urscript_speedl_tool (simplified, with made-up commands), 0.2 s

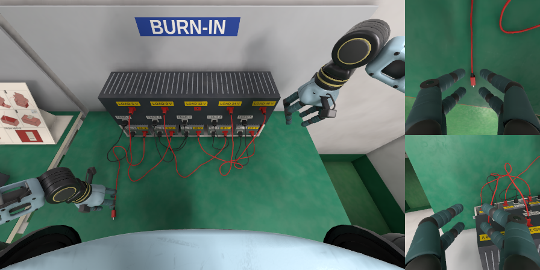R 292 368 307, -1 100 4, -99 -2 17, 29, tips 19 -23 131, 19 23 131, -19 22 131, -19 -23 131. L -359 613 105, 0 100 -1, 98 0 18, 23, tips 18 20 131, 19 -20 131, -19 -19 131, -19 19 131. Base. Head 0 57. Camera 686, 0 84 55, 100 0 0

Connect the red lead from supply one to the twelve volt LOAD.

right: speedl(in_tool([0.069, -0.145, -0.141, 0.05, 0.04, 0.53]), a=5)
right: rq_move(188)
right: set_thumb([0.000, 0.000, 0.000])
right: set_index([0.000, 0.000, 0.000])
right: set_middle([0.000, 0.000, 0.000])
right: set_ring([0.000, 0.000, 0.000])
left: speedl(in_tool([-0.016, -0.002, 0.052, 0.00, 0.04, -0.30]), a=5)
left: rq_move(202)
left: set_thumb([0.000, 0.000, 0.000])
left: set_index([0.000, 0.000, 0.000])
left: set_middle([0.000, 0.000, 0.000])
left: set_ring([0.000, 0.000, 0.000])
set_base([0.000, 0.000, 0.00])
set_head([0.00, 0.00])
